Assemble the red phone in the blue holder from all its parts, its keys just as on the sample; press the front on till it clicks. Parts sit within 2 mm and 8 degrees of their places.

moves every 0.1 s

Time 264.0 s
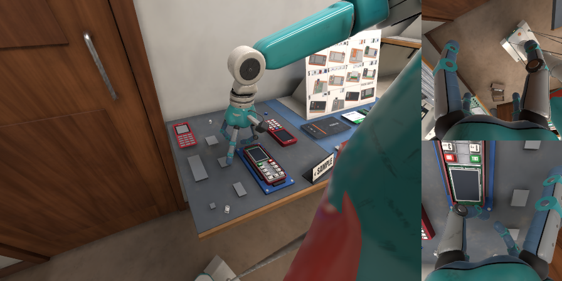C543 R517584338504600492404506528014t500486612i596500609m500513611r405500610e582500341 L396496262501600500571500571126t500573623i573500623m500427623r427500623e379460194 E455543

R463498546496456506500e462495514
R468499540496462505500e465499509
R479500527497474503500
R489501514499486501500
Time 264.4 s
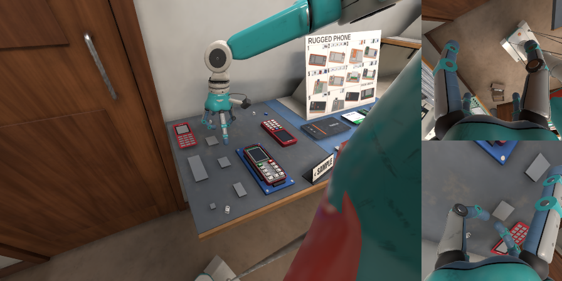C543 R505581351503599488402501479014t500486612i596500609m500513611r405500610e568496343 L397492259501600500570500571126t500573623i573500623m500427623r427500623e381456191 E455543

R497502504500494500500
R500500500
hold
hold
hold
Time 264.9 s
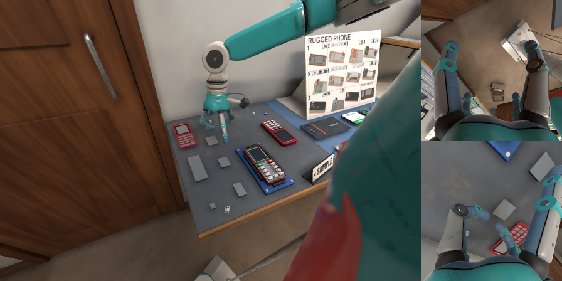C543 R504585353504599488403501477014t500486612i596500609m500513611r405500610e565501345 L396496262501600500571500571126t500573623i573500623m500427623r427500623e379460194 E455543

R500504500
R500509500
R501510500
R501509500
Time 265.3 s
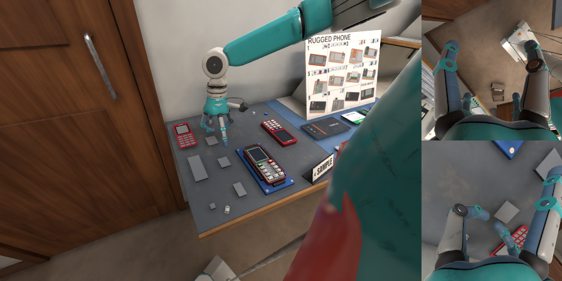C543 R504589354504599488403501477014t500486612i596500609m500513611r405500610e564503345 L396496262501600500571500571126t500573623i573500623m500427623r427500623e379460194 E455543

R501507499
R501505499
R500503499
hold
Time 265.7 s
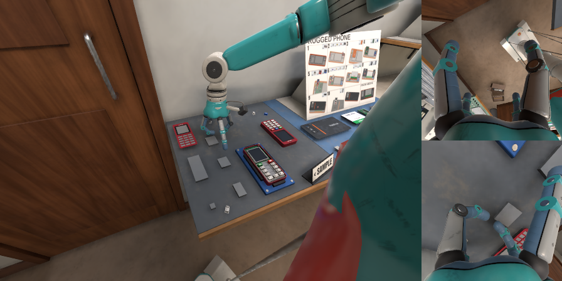C543 R504592354504599488403501477014t500486612i596500609m500513611r404500609e564504344 L396496262501600500571500571126t500573623i573500623m500427623r427500623e379460194 E455543

R500500496
R499500493
R497499488r501500500
R496499484
